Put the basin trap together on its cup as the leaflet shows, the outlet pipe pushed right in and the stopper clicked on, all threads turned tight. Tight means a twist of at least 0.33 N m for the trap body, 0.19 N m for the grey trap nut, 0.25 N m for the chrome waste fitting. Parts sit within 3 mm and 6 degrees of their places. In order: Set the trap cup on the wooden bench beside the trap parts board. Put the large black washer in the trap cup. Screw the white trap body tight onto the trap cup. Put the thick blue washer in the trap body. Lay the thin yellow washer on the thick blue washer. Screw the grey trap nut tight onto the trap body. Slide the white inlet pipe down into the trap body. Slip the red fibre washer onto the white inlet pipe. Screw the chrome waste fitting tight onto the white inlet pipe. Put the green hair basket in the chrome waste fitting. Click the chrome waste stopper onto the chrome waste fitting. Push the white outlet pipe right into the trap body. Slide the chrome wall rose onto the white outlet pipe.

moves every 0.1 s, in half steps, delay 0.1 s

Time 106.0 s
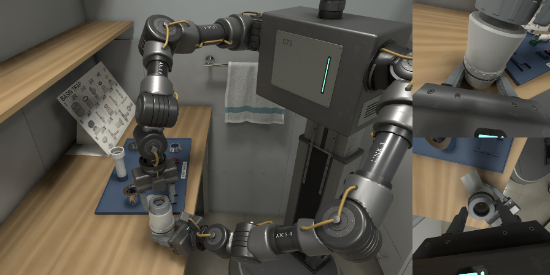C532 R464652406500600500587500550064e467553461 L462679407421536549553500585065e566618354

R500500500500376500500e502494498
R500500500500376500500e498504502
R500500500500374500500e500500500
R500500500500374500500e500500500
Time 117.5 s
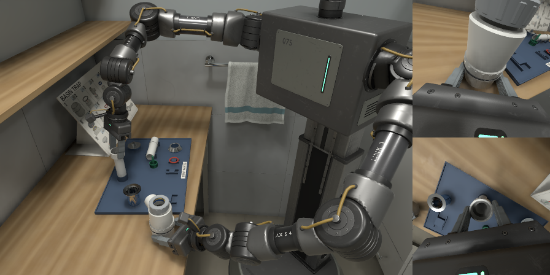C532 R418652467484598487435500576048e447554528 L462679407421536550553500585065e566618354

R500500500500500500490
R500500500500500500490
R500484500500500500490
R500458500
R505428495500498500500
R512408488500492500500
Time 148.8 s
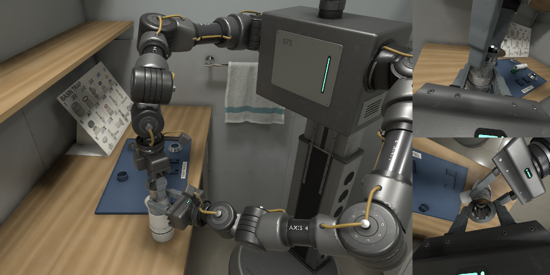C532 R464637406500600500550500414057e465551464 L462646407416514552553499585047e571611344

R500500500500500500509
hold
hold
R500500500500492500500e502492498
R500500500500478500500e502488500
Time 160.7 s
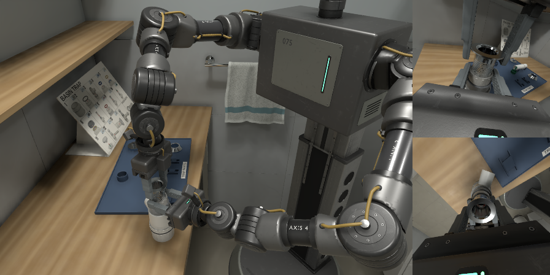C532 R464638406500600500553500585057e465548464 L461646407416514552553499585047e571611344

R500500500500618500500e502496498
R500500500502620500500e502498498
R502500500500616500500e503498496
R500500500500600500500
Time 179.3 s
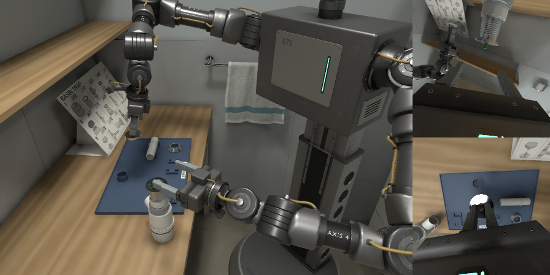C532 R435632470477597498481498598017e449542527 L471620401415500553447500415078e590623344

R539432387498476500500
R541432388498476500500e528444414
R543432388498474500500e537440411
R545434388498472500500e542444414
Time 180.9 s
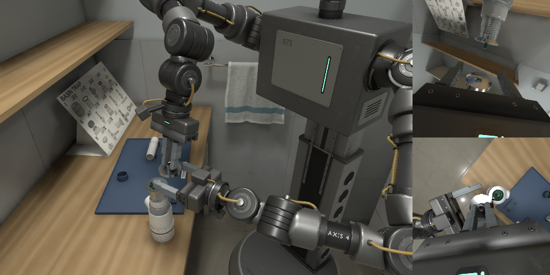C532 R475615399484597480423500564017e471525468 L471620401415500553447500415078e590623344

R502502500
hold
hold
L500502500500500500460
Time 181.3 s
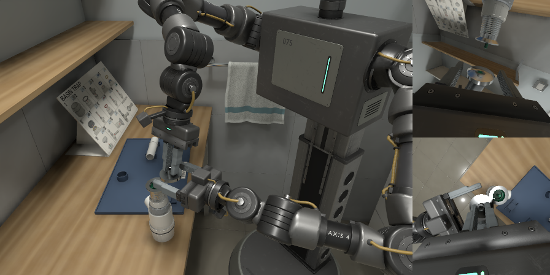C532 R475617399484597480423500564017e470527468 L472620401415500553447500415078e590623344

L500500500500500500460
L502500502500500500460
L502498502500500500460
L500500500500500500460
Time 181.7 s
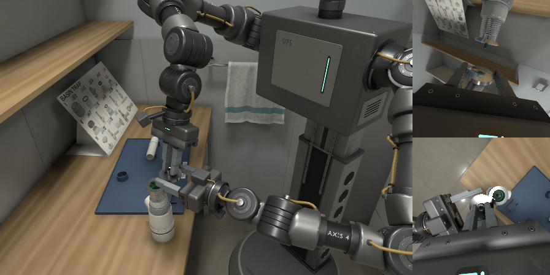C532 R475617399484597480423500564017e470527468 L472620401415500553447500415055e590623344

L500500500500500500490
L500500500500500500490
L500500500500500500490
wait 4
R500500502500500500510
R500500502500500500509
hold
hold
R502498500
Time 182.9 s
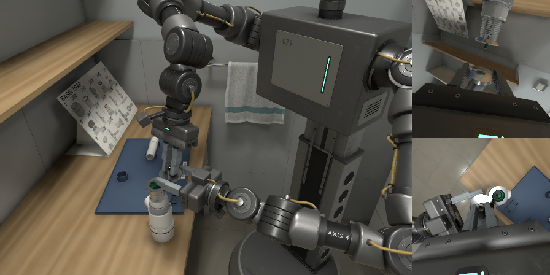C532 R475617399484597480423500564017e470527468 L472620401415500553447500415055e590623344

hold
hold
R500500500
R502490502500496502500
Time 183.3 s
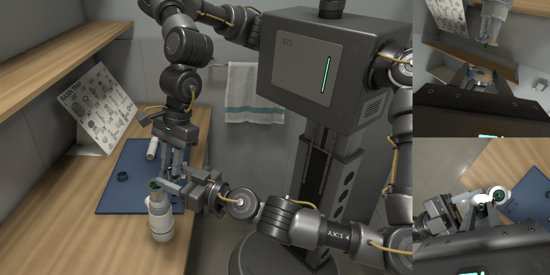C532 R475617399484597480423500564026e470527468 L472620401415500553447500415055e590623344

R503472507502490502500
R500464510508472503500
R494470513515446505500 L502498502
R483480513521426506500e513470506
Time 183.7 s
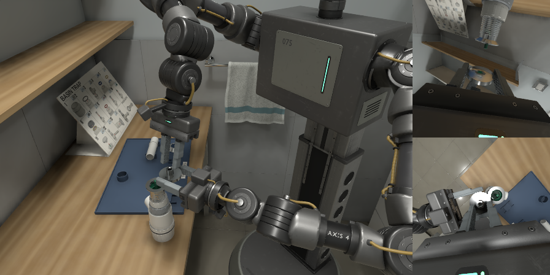C532 R475612401484597481415496553026e471524469 L472620401415500553447500415055e590623344

R475488514522414504500e514472503
R471490513522408504500
R471490515520406502500
R471490515518406501500 L500500500491500506500
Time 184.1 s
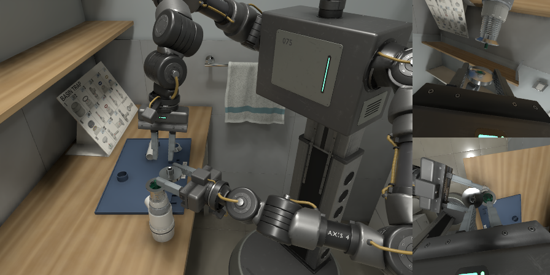C532 R470609403490599489401490493026e473518470 L472620401415500553447500415055e590623344

R468492517516406499500 L502500500475500516500
R469490515515410497500 L500500500454500528500
R471490513513418496500e505500493 L500500500431500542500
R478490510509434496500e497510493 L500502500415500551500
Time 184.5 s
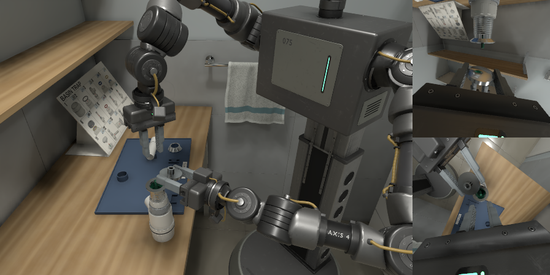C532 R464607406497600496425495434026e476515469 L472620401415500553449473418055e590622343

R482492509507452497500e497510495 L500502500408500558500
R488494508504470499500 L500502502406500560500
L500502500404500560500
R500498500500496500500 L502502500404500560500
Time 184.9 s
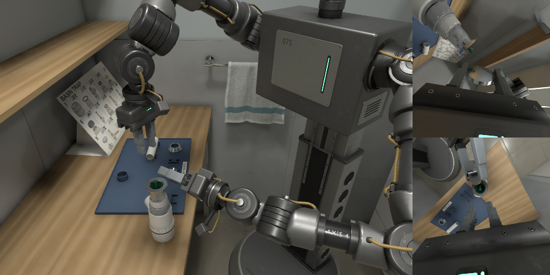C532 R460606408500600500448500415026e476516468 L471621402415500553473414457055e589618341

R502500500 L502500500404500560500e493476484
L500502500404500560500
L500500500404500560500
L500502502403500561500
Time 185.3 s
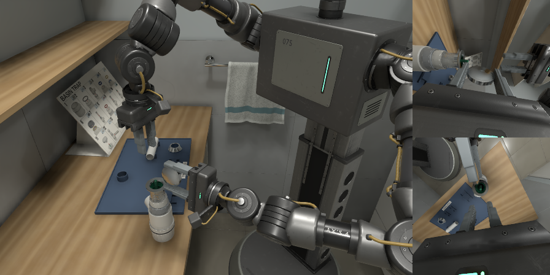C532 R461606408500600500449500414026e476516469 L472621401415500553508401514055e588614338

L500502500403500561500e490476490
L500502500406500560500
L500500500406500558500
L500502500415500551500
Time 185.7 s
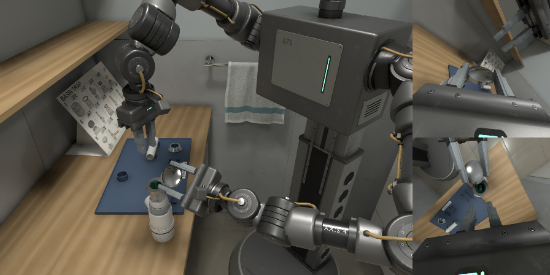C532 R461606408500600500448499414026e476516469 L472621401415500553546452574055e586609336

R500500500 L500502500433500543500
L500502500456500529500
L502500500479500512500
hold
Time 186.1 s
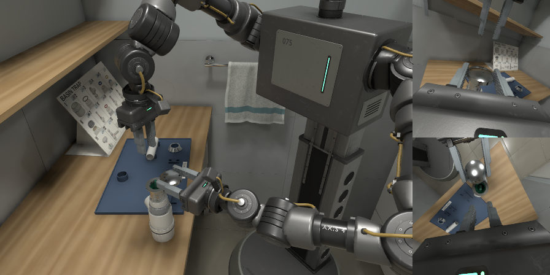C532 R461606408500600500448499414026e476516468 L472622401415500553553499585055e584607335

hold
L500500502
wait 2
L491500506
L479500512
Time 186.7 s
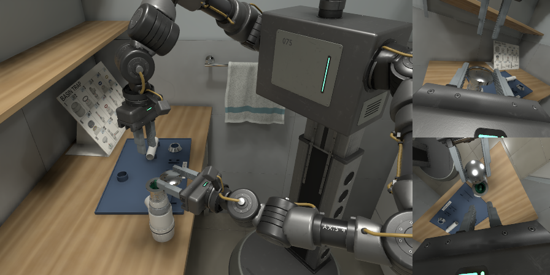C532 R461606408500600500448499414026e476516468 L472622402415500553553500585055e584606335

L466502520
L461502523
L461502523
L466502520
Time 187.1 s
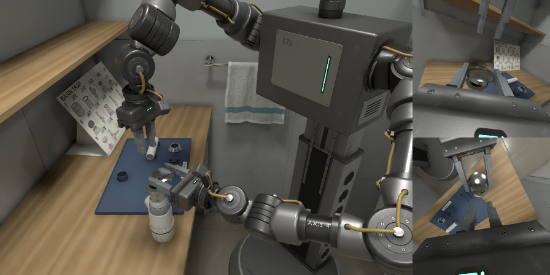C532 R461606408500600500448499414026e476516468 L465623405415500553553500585055e579608338

L477504514e475500514
L486506508e484500509
Le493500505
L500504502
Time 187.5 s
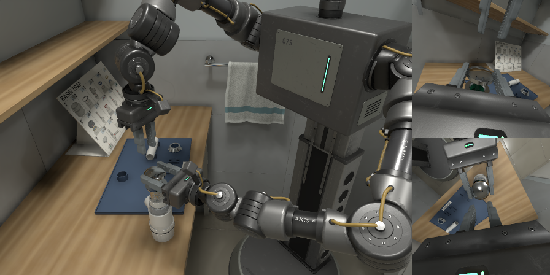C532 R461606408500600500448499414026e476516468 L460623408415500553553500585055e573608341

hold
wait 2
L500500500
L500506500
L500510500
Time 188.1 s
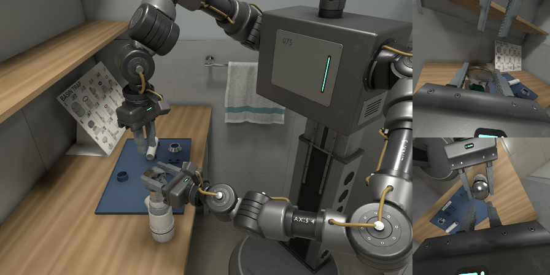C532 R461606408500600500448499414026e476516468 L460624408415500553553500585055e573608342

L500512500
L500512500
L500512500
L500512502
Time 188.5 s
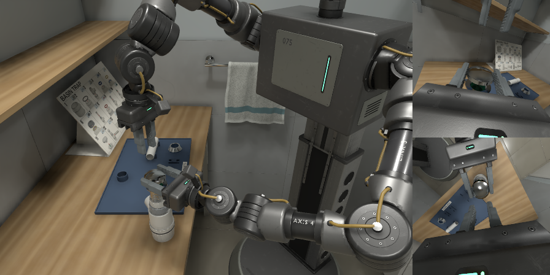C532 R461606408500600500448499414026e476516468 L460626408415500553553500585055e573610342

L502512502
L502512500
L500516500
L500520500
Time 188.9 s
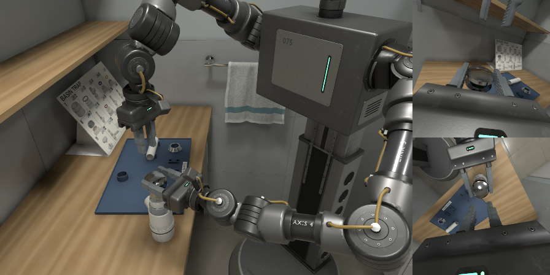C532 R461606408500600500448499414026e476516468 L460628408415500553553500585055e573611343

L500522500
hold
hold
R501516496500500500481
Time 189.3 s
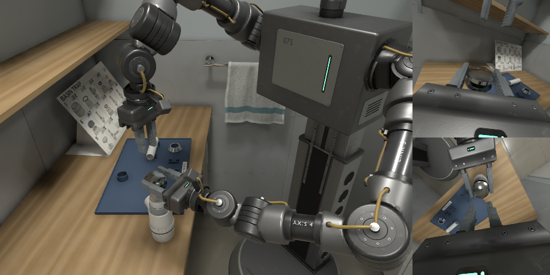C532 R461606408499600500448499414026e476516468 L460628408415498553553500585055e573611344

R505532495
R510550492
R510558490
R508564491
